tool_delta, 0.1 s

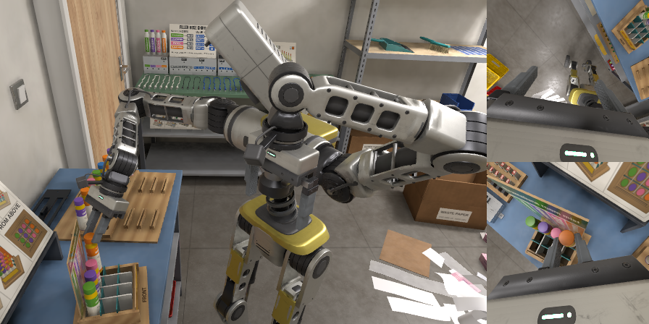R -361 667 735, -35 82 -45, -79 0 61, 27. L 76 372 508, 0 100 0, -67 0 74, 110. Base. Camera 865, 3 50 87, 100 -6 0

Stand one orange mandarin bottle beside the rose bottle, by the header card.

R490500515500501500496 B500500500
